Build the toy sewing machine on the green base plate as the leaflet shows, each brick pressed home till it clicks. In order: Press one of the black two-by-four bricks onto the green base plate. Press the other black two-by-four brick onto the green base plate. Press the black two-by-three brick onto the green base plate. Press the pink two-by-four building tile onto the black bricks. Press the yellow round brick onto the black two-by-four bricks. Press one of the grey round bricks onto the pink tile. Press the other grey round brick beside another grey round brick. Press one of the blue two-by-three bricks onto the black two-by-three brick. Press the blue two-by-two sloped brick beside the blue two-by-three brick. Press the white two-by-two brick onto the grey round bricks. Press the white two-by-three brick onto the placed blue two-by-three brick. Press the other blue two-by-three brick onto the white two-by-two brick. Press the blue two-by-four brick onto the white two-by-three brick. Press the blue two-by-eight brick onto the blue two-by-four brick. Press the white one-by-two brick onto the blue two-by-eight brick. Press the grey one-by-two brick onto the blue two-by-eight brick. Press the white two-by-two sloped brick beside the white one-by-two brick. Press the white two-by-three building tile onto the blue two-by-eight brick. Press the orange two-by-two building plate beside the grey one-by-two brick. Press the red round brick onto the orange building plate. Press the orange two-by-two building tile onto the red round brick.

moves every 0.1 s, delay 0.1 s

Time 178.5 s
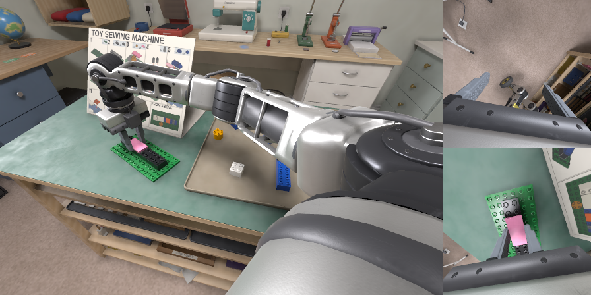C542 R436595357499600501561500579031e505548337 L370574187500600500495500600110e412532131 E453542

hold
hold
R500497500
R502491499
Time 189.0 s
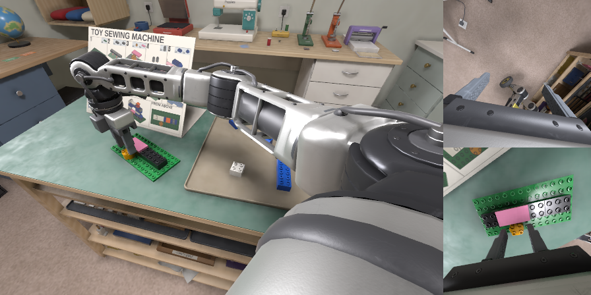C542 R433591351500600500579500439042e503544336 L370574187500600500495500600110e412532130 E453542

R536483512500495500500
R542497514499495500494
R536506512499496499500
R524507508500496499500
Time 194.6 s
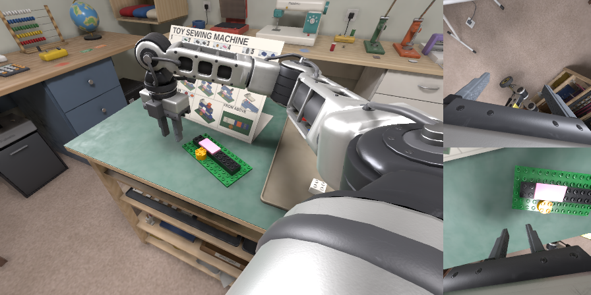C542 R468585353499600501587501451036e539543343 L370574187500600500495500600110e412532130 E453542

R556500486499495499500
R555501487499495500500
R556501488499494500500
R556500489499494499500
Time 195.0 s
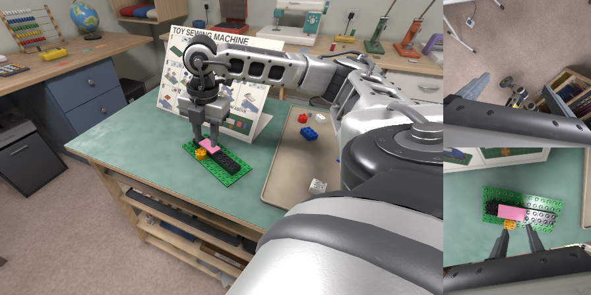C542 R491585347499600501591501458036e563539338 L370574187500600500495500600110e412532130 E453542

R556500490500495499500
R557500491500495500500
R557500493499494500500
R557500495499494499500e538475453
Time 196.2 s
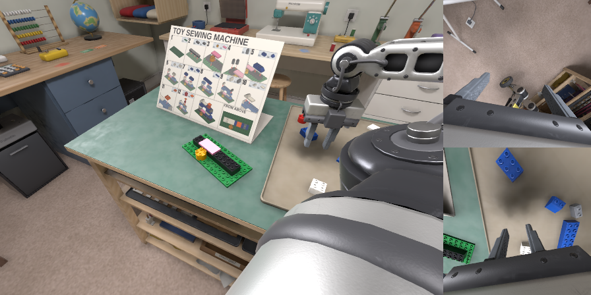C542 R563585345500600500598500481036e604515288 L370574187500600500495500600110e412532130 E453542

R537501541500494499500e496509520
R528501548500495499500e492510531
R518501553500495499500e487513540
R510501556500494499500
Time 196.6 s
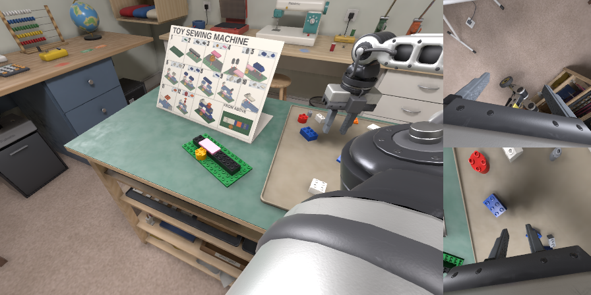C542 R580585362499600500599501489036e603518295 L370574187500600500495500600110e412532130 E453542

R501501558501494499500
R496502558501494499500
R493504555501494500500
R493507551501495500500
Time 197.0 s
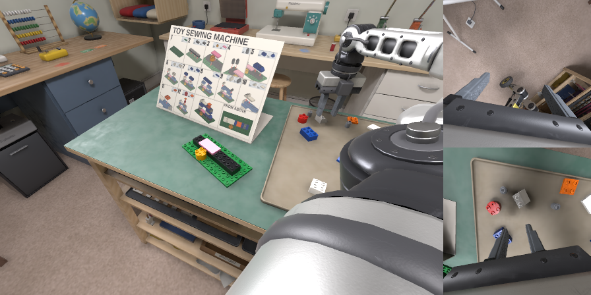C542 R583585385500600500600500497036e593525314 L370574187500600500495500600110e412532130 E453542

R494512539500496499500
R494516525500497499500
R496513513
R498507505
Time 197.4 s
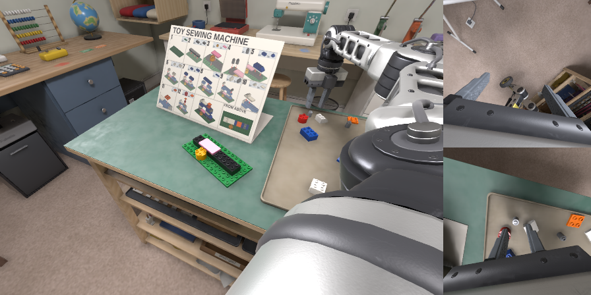C542 R581590402500600499600500503036e578533330 L370574187500600500495500600110e412532130 E453542

R499503502
hold
hold
hold
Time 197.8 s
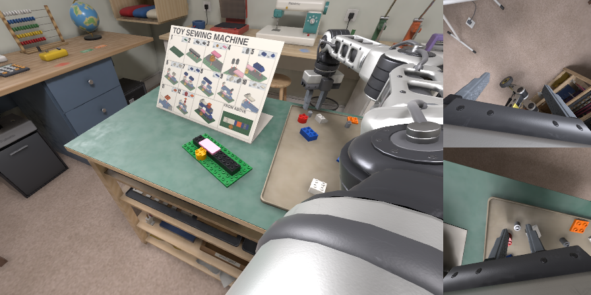C542 R581592403500600500600500504036e576534331 L370574187500600500495500600110e412532130 E453542

R500505499
R500511499
R500514500
R500513500
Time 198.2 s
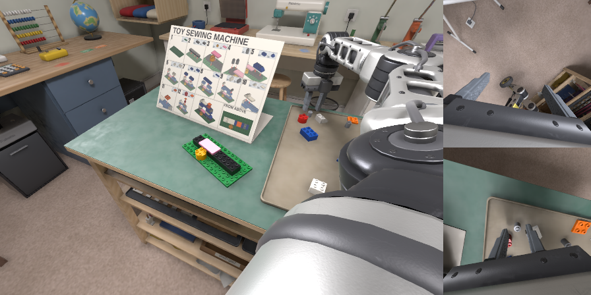C542 R581594403500600500600500504036e577535331 L370574187500600500495500600110e412532130 E453542

R500509500
hold
hold
R500500500500500500464
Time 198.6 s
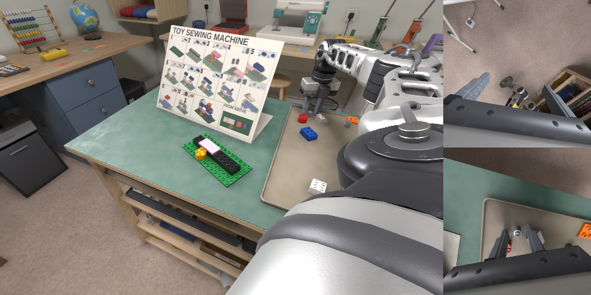C542 R580598403500600500600500504036e576536331 L370574187500600500495500600110e412532130 E453542

hold
hold
hold
hold
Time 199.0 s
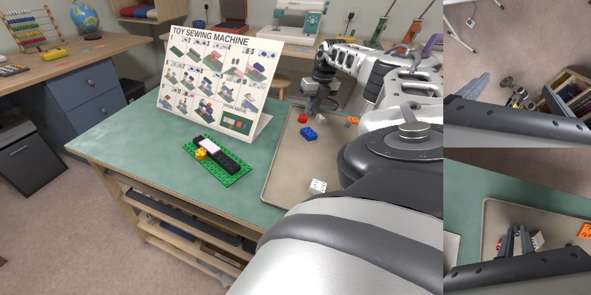C542 R581598403500600500600500504015e576536331 L370574187500600500495500600110e412532130 E453542

hold
R499487498
R499474493
R497471481
R495475468
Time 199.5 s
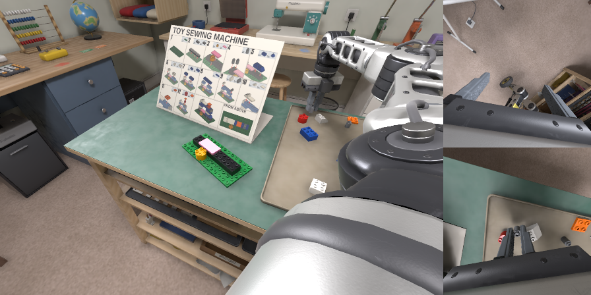C542 R580591401500600500600500504015e579534330 L370574187500600500495500600110e412532130 E453542

R493482457
R492490449500501501500e535478458
R489496444499502501500e530483458
R487498443
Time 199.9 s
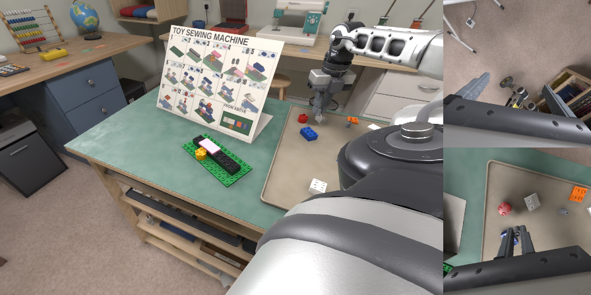C542 R577585382501600501600499503015e593524315 L370574187500600500495500600110e412532130 E453542

R485499444
R483499445499501500500
R479499447499502500500e512490466
R474499449499502501500e509494471
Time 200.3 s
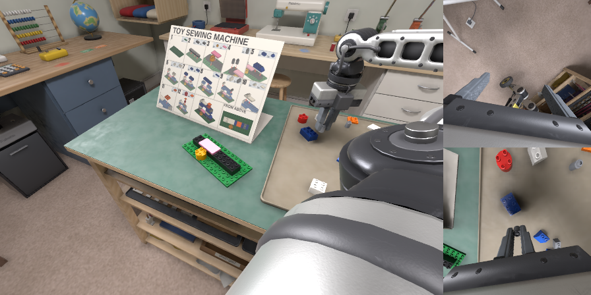C542 R570584359501600501600499501015e602517297 L370574187500600500495500600110e412532130 E453542

R467499454
R461499459499501501500
R455499468499501500500
R449499478500502500500e494507525
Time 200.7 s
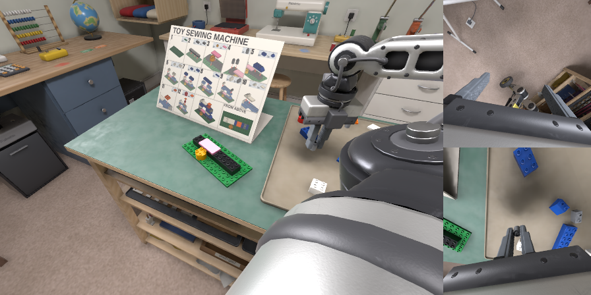C542 R555583340500600500600500499015e604514289 L370574187500600500495500600110e412532130 E453542

R445500489
R444500499499501501500
R445500509499501500500
R445499516
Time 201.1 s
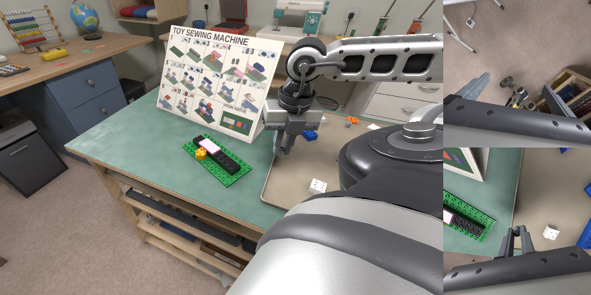C542 R532583337500600500600500497015e599519304 L370574187500600500495500600110e412532130 E453542

R447500521500501501500
R449500525500502501500
R451500528
R452500530501501500500
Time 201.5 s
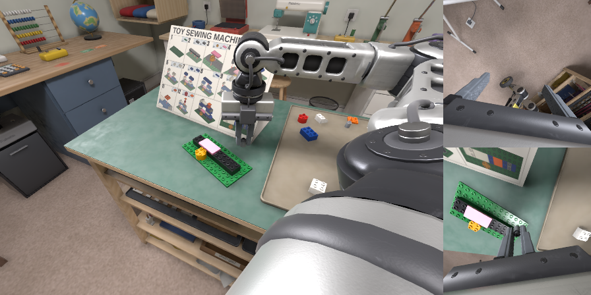C542 R510583347500600499600500495015e582531327 L370574187500600500495500600110e412532130 E453542

R453502532501501500500
R454503532501501500500e452513521
R462508527e458508515
R473512520e471509508
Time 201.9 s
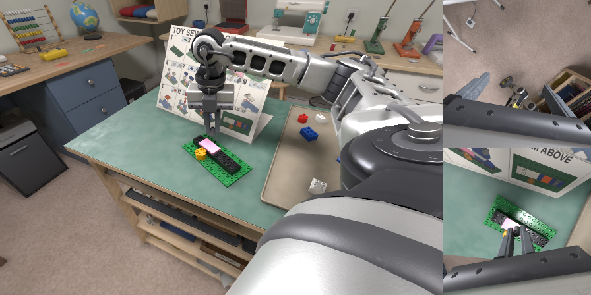C542 R490584360501600499600499493015e561540339 L370574187500600500495500600110e412532130 E453542

R485514512501500501500e485508503
R494512506
R499508502
hold
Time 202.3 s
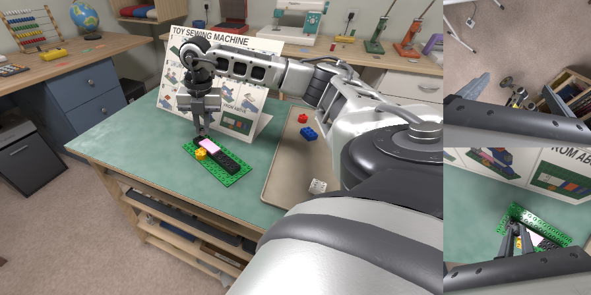C542 R485589364500600500600500493015e552543341 L370574187500600500495500600110e412532130 E453542

R501502500
hold
hold
hold
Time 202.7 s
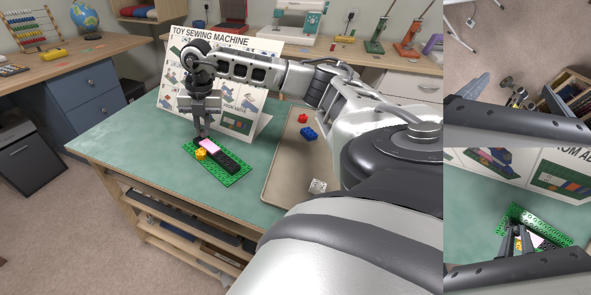C542 R485590364500600500600500493015e553543341 L370574187500600500495500600110e412532130 E453542

hold
R500501500
R499502500
R500504500
R500505499
R501504499
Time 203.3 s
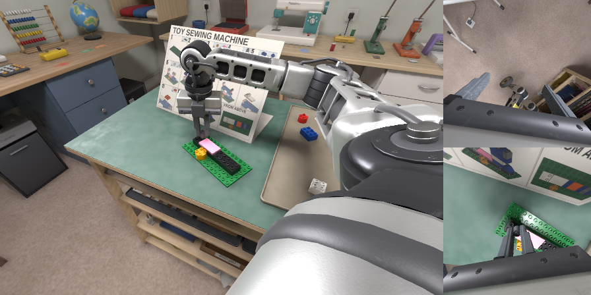C542 R485591364500600500600500493015e553544341 L370574187500600500495500600110e412532130 E453542

R500503500
R500504500
R500505500
R500504500
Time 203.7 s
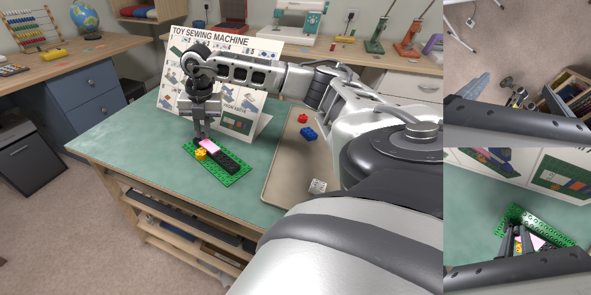C542 R485592364500600500600500493015e553544341 L370574187500600500495500600110e412532130 E453542

R500504500
R500504500
R500504500
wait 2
R500502500
R500500500500500500514
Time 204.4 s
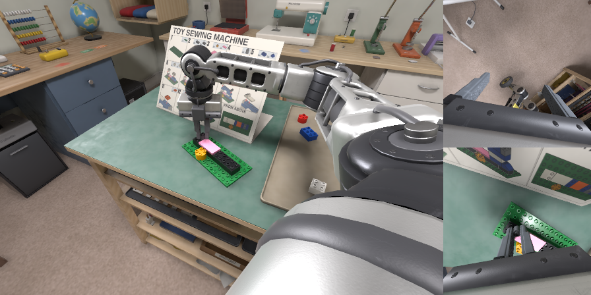C542 R485593364500600500600500493015e553544341 L370574187500600500495500600110e412532130 E453542

R500500500500500500512
hold
hold
R500498500
R502487499
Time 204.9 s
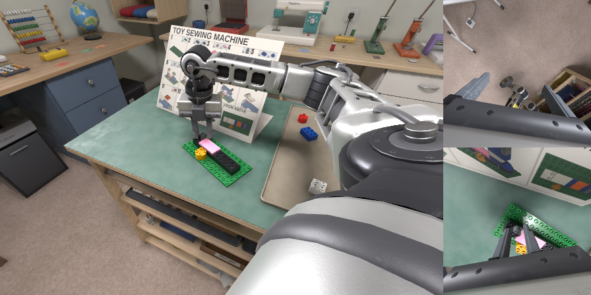C542 R485593364500600500600500493027e553544341 L370574187500600500495500600110e412532130 E453542

R505476496
R518472487500499500500
R531475478500497500500
R540484472500494500500
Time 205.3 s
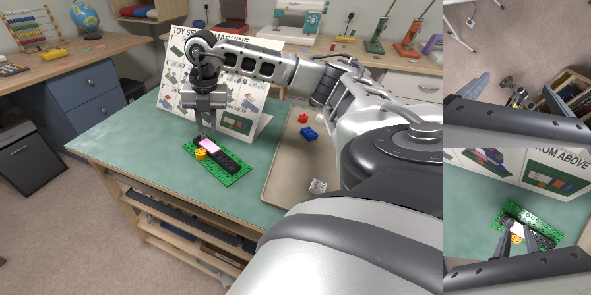C542 R490583360500600500600500494027e557542340 L370574187500600500495500600110e412532130 E453542

R543493470499492500500
R545498470499491499500
R547500470499490499510
R548500472499490500500
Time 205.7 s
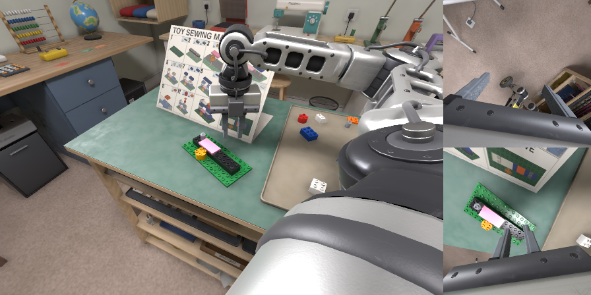C542 R508580348500600501600500506027e575534332 L370574187500600500495500600110e412532130 E453542

R550501475499490500500
R551501480499490500500e540474450
R552501484500491500500
R553501489500491500500
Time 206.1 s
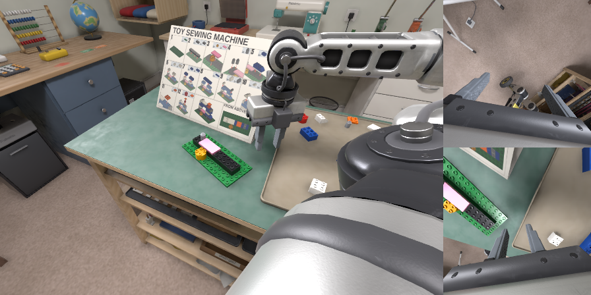C542 R529581338500600500598500521037e594522313 L370574187500600500495500600110e412532130 E453542

R554502494499491499500
R554502501499491500500
R554502507500490500500e511494458
R553502513500490500500e507499470
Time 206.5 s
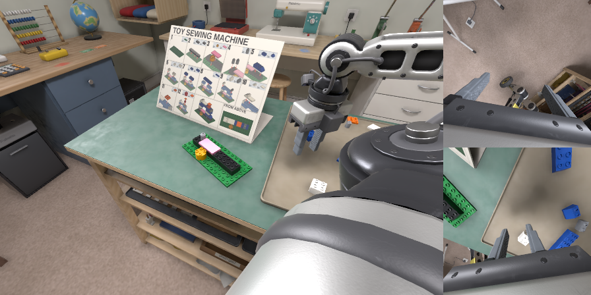C542 R553581336499600500594501533037e604514290 L370574187500600500495500600110e412532130 E453542

R551503519500490499500e504502483
R548503525500490499500e501503496
R545503530500490499500e500504505
R542503534500491500500e499506513
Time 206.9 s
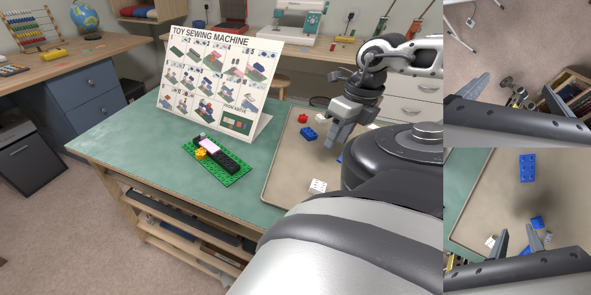C542 R574583345500600500589500547037e606515281 L370574187500600500495500600110e412532130 E453542

R539503537500491500500e497507521
R537503541501490499500e495509527
R534504543501490499500e493511531
R532504545501490499500
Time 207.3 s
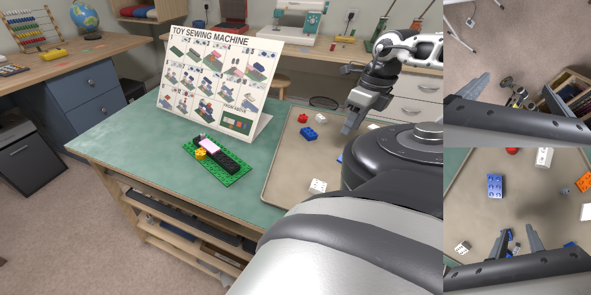C542 R591584361500600500581501558037e605518289 L370574187500600500495500600110e412532130 E453542

R530504546500490499500
R528507545500490499500
R525510542501491500500
R518514531501493500500
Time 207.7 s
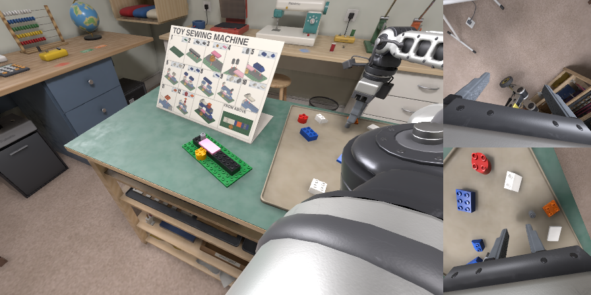C542 R604586379499600499572501569037e599523306 L370574187500600500495500600110e412532130 E453542

R510516519501495499500
R504512509
R501507503
hold
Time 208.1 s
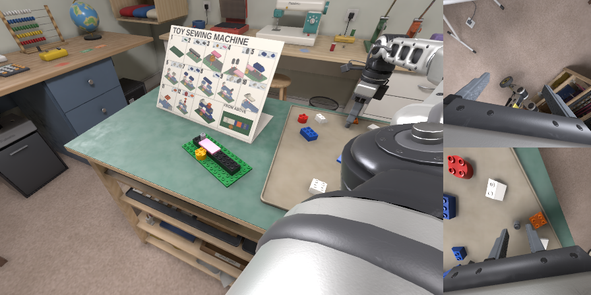C542 R608592386500600500568500573037e593527316 L370574187500600500495500600110e412532130 E453542

hold
R499500501
hold
R499501500
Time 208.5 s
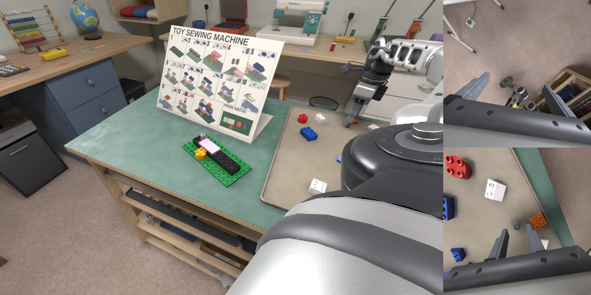C542 R608592386500600500568500573037e592527316 L370574187500600500495500600110e412532130 E453542

R499505500
R500510500
R500513501
R500513501
